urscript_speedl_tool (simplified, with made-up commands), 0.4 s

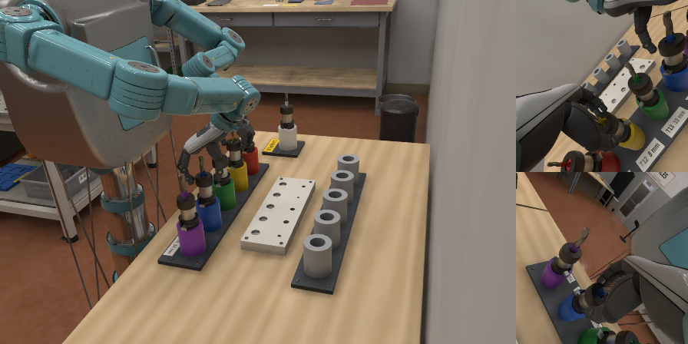R -166 550 1019, 0 100 1, -100 0 -4, 48, tips 15 15 124, 24 78 125, 6 78 125. L -101 550 1208, -1 100 -1, -87 0 50, 48, tips 15 -15 124, 24 -78 125, 6 -78 125. Base. Camera 702, -3 47 88, 100 6 0

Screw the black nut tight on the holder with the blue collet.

right: speedl(in_tool([0.002, -0.002, 0.001, 0.00, 0.00, -0.84]), a=5)
right: rq_move(201)
right: set_thumb([0.000, 0.027, -0.001])
right: set_index([-0.001, -0.022, 0.000])
right: set_middle([0.000, -0.023, -0.001])
left: speedl(in_tool([-0.001, 0.002, -0.001, 0.00, 0.00, -0.85]), a=5)
left: rq_move(201)
left: set_thumb([-0.001, -0.027, -0.001])
left: set_index([0.000, 0.024, 0.000])
left: set_middle([0.000, 0.024, -0.001])
set_base([0.000, 0.000, 0.000])
